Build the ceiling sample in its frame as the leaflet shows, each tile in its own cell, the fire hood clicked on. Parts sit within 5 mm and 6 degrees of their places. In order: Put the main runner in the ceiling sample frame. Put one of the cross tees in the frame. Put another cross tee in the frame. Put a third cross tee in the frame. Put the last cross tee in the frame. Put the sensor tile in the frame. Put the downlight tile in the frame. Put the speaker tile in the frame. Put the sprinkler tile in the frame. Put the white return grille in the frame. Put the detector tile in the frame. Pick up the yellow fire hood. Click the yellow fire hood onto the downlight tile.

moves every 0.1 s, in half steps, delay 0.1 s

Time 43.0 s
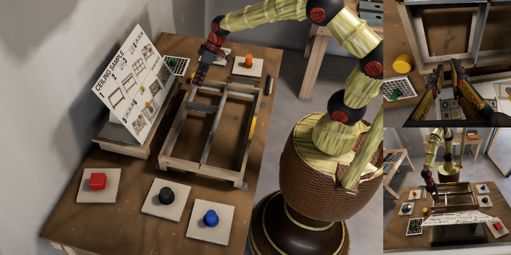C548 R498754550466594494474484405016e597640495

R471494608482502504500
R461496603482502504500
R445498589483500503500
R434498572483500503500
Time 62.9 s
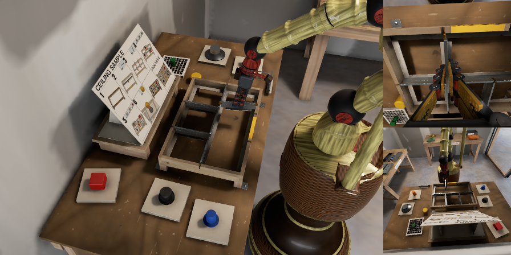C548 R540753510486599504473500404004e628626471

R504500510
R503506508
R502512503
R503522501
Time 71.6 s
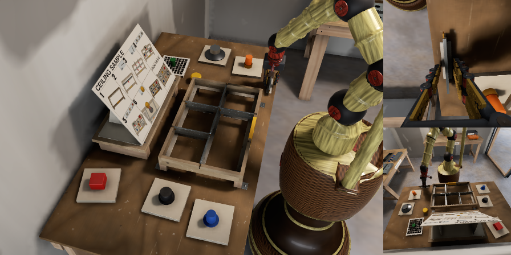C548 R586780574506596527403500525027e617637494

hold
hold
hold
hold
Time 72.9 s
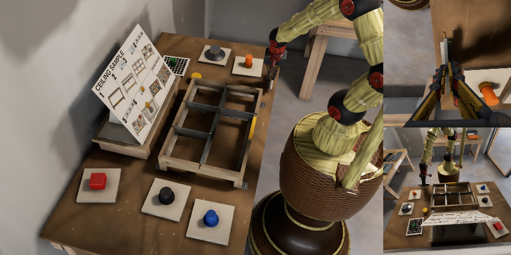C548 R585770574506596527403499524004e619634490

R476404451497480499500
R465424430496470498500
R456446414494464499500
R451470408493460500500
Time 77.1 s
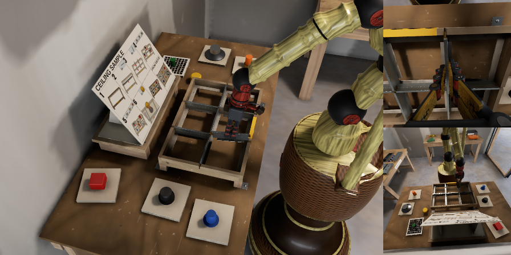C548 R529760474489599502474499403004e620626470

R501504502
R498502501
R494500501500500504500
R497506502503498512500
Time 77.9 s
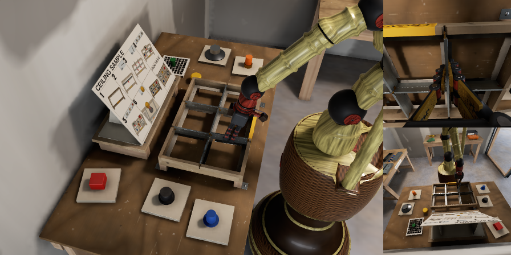C548 R529765474476597506474500403004e623628470

R504510500
R503508501
R503508501
R503504501
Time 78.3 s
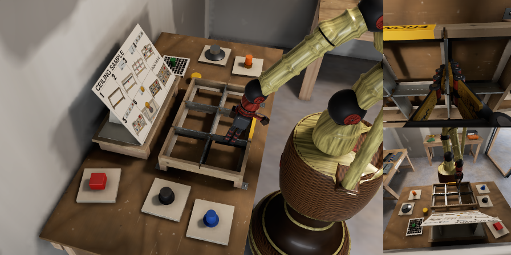C548 R529768474473596507474499403004e624629470

hold
hold
R503500501500500500518
hold
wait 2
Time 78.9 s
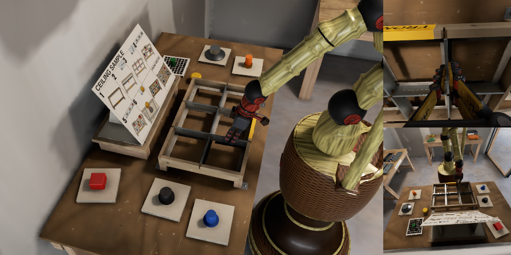C548 R529768474473596507474499404004e623629470

hold
hold
hold
hold
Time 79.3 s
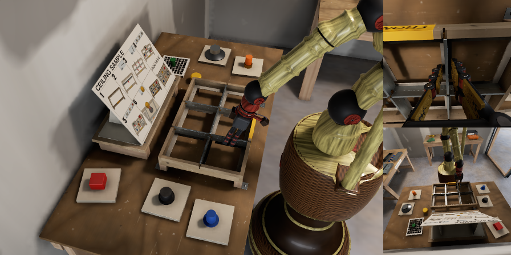C548 R529768474473596507474499403023e623629470

hold
hold
R503482501500500500532
R502466499
R501444490501498502500
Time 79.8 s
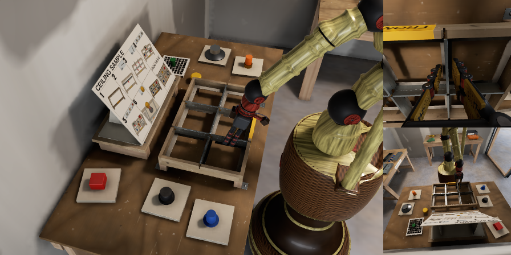C548 R529766474473596507474500403024e624629470

R497434476501494502500
R491444444498488501500
R486466414500484500500
R483484397500480500500
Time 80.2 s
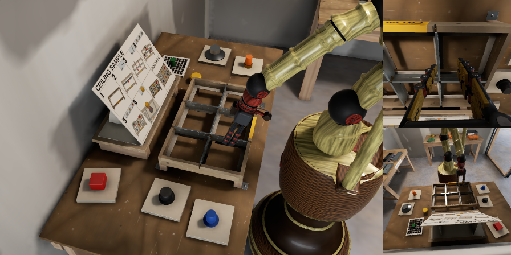C548 R528755466472596505479499402050e630626470

R482492393500478500500
R485496394498478501500
R485498394497480502500
R485498394497480502500
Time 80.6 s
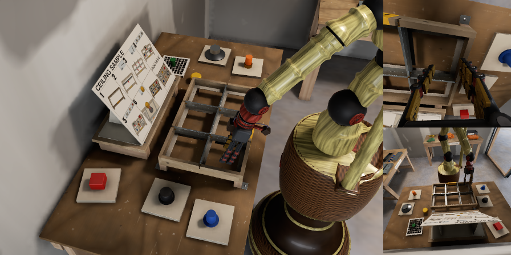C548 R524754444471596503494501400056e625626468

R485498394497478502500
R485498394498478501500
R483498395498478501500
R483502397497480502500
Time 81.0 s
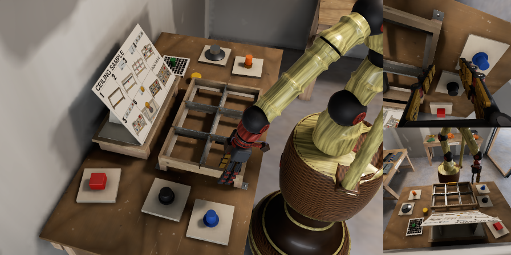C548 R520754422470595499508501400056e617627463

R483506402497480502500
R487512411497482502500
R487516423497484502500
R490520447498490501500
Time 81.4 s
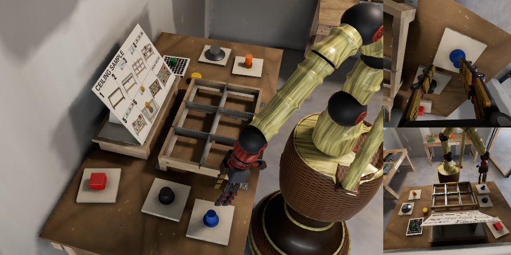C548 R516756402470595494520501402056e609629455

R492520472498494501500
R498514489
R502504499
hold
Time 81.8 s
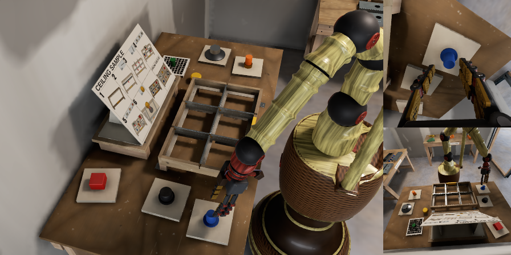C548 R514760396470595493524501403056e604631450

hold
R498512497
R493530493498498501500
R489548490
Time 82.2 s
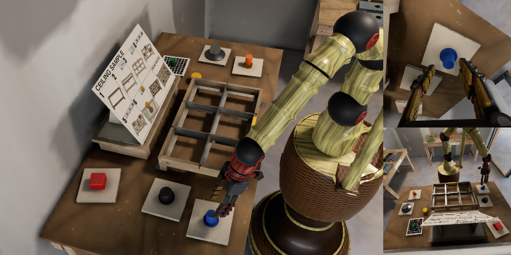C548 R514762396470595493524500403056e603632450

R486554490498498501500
R489548493
R492534498
R497516499
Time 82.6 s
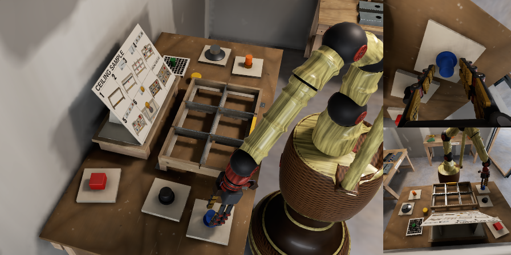C548 R510773394470595492525500403056e596637445

R501502502
hold
hold
hold
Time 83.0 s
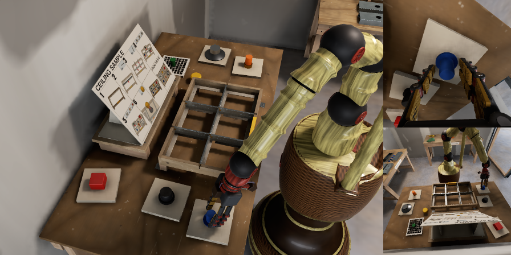C548 R510775394469595491525499403056e595638445

hold
R503496501500500500460
R503496501500500500460
R503496501500500500460
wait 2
R501496502501500502460
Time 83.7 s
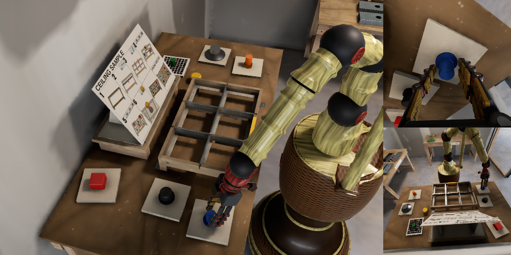C548 R510775394470595492525500403048e595638445

R501496502501500502460
R503496501500500500464
hold
hold
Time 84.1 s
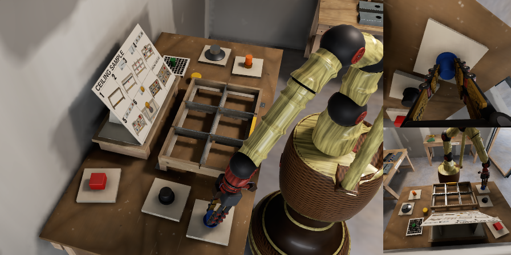C548 R510775394469595492525500403033e595638444

hold
hold
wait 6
R504480502
R502460503
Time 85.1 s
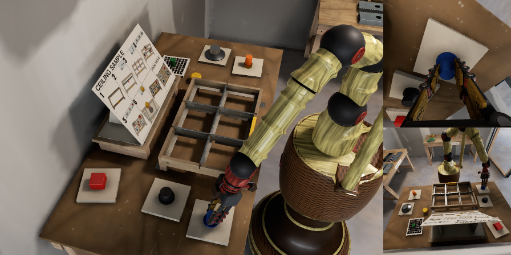C548 R510774394469595492526500403032e595638444

R501430506
R506412513
R509402530
R513406551499500498500
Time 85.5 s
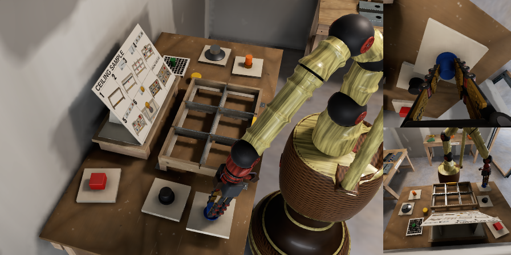C548 R511760396469595492526500403032e601633449

R516422575499502498500
R521440593499502498500
R524466606499502498500
R523480608499504498500
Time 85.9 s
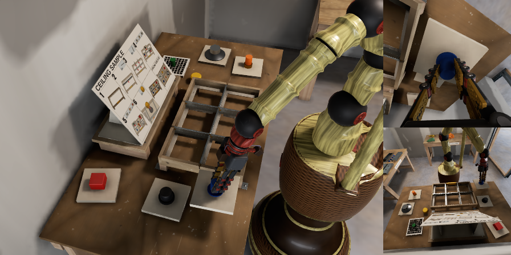C548 R514746411470595490525498403032e612626459

R524492610501504497500
R524496610501502497500
R526498609498502497500
R525500607
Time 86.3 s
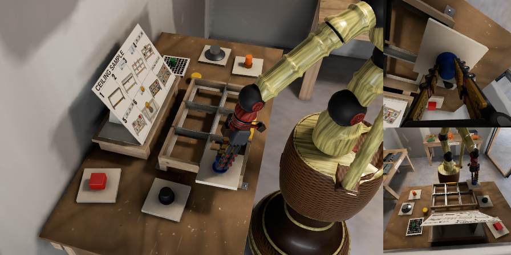C548 R519745434471595489524496403032e623624467

R522502599501504497500
R520506589
R514510564502502499500
R512512542
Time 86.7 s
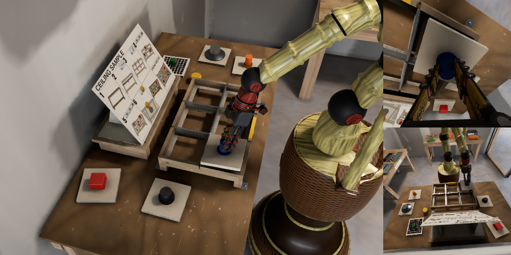C548 R523746453472595488522494403032e630623470

R507508522
hold
hold
R503496501
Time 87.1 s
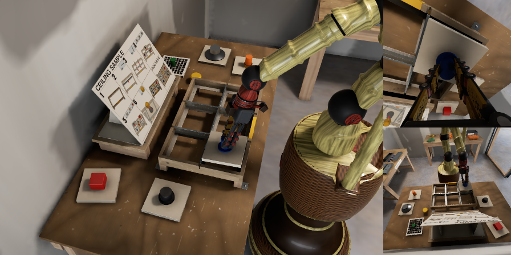C548 R524748456472595489522495403032e630624470

hold
R503502501
R503508501500502500500
R503512501
R503514501
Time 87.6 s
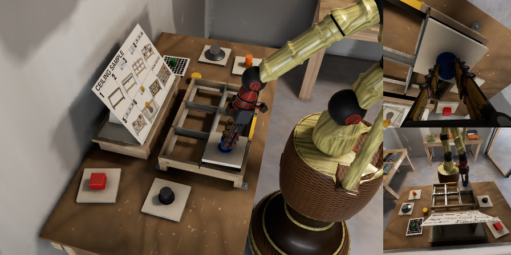C548 R524749456472595489521495402032e630624470

R500512504
R501508506
R500506504501500502500
R503510501505500504500
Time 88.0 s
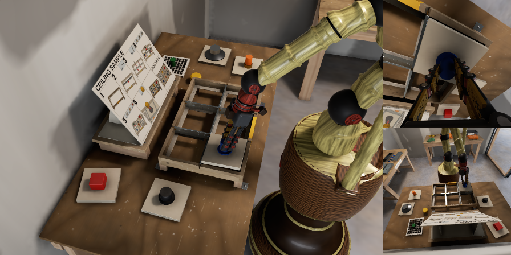C548 R524752457472595489521495402032e628624469

R504518495508500505500
R507524493509500506500
R507528496
R506526499
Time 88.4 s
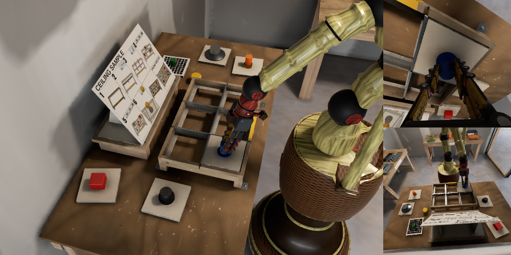C548 R524757456470595494521500402032e626625469

R503520501
R503512501
R503504501
hold
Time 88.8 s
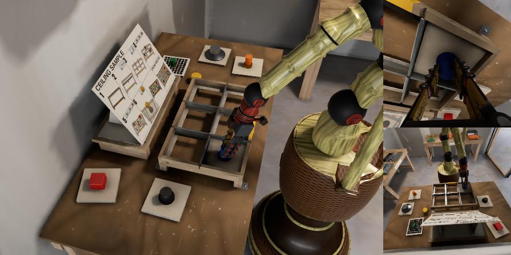C548 R524762455469595494521501402032e623626469

hold
hold
R503498501500500500518
hold
hold
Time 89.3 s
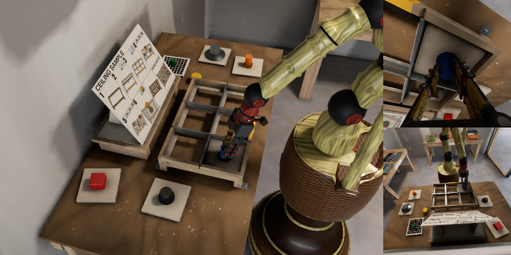C548 R524762455469595494521501402032e623626469

hold
hold
hold
hold
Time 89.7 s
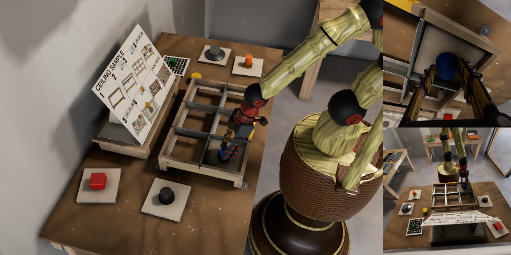C548 R525762455469595494521501402050e623626469

hold
R501482502500500500518
R501464502
R492442495
R482434486500504500500
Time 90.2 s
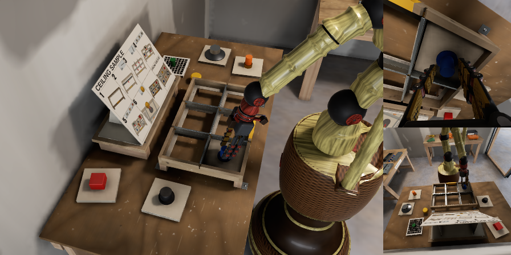C548 R524759455469595494521501402050e625626469

R455446462500508500500
R432468444498510501500
R418484433498510501500
R417490432499512503500
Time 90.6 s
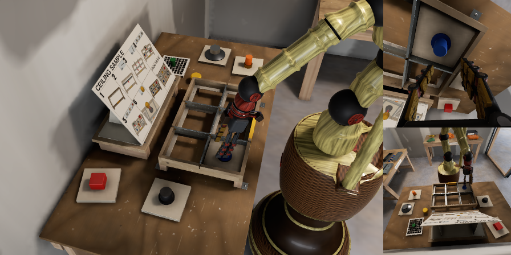C548 R516749448468595496516501401066e622624468

R420492432499512503500
R422496433498512504500
R421498434498510504500
R423504437498510504500
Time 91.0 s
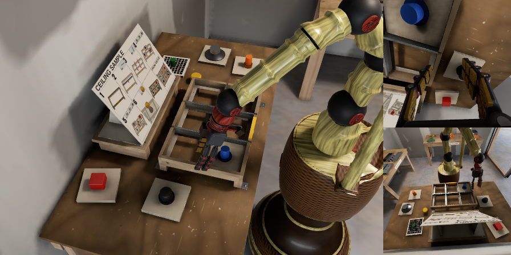C548 R498748434468595498508501400068e606626462

R425514441498510504500
R431524447498508504500
R443536458498506504500
R455544469498506504500
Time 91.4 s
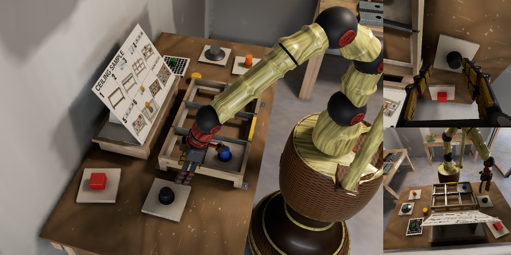C548 R482751422467594500501501400068e590632454

R473542484
R489532493
R498516501
hold
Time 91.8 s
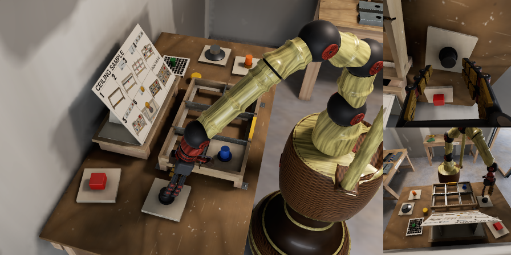C548 R475760417466594501498500400068e581638450

hold
hold
R497514499
R492530495
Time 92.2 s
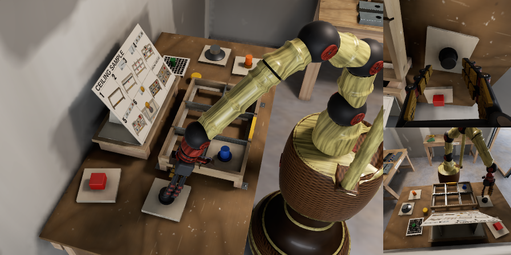C548 R475761417465594500498500400068e581638450

R486550497
R482552497500502500500
R486548500
R488534500
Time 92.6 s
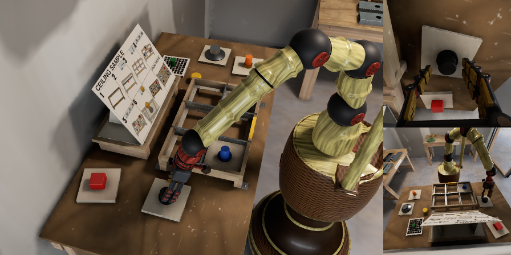C548 R472771417466594501497500400068e575643448

R497516502
hold
hold
R503496501
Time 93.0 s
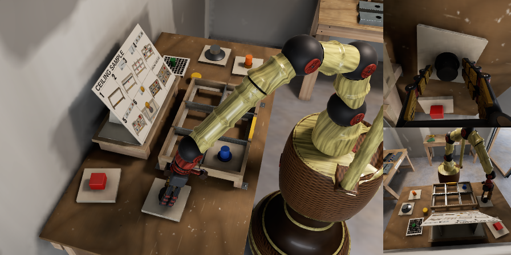C548 R470776417466594501497500400068e572646447

R503498501500500500460
R503498501500500500460
R501496502500500500460
Re507520503
